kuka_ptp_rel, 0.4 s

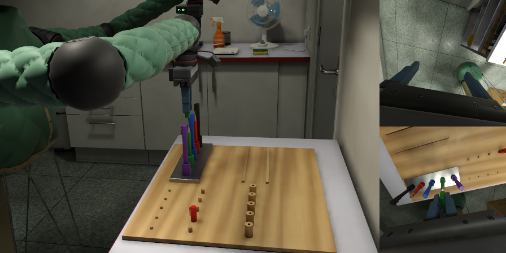R joints 99 30 -91 117 -81 90 88, 619 24 206, 0 0 -100, -1 -100 0, 14. L joints -14 85 40 109 94 -116 17, 538 692 319, 0 0 -100, 0 -100 0, 110. Torso joints 608. Base. Camera 842 -1094 555, -18 92 -34, 98 18 -4

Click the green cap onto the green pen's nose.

R: PTP_REL {A1 -0.59, A2 -0.09, A3 -0.40, A4 0.11, A5 -0.78, A6 -0.36, A7 0.15}
R: GRIP(0.0)
L: PTP_REL {A1 0.00, A2 -0.09, A3 0.02, A4 -0.06, A5 -0.07, A6 -0.03, A7 -0.10}
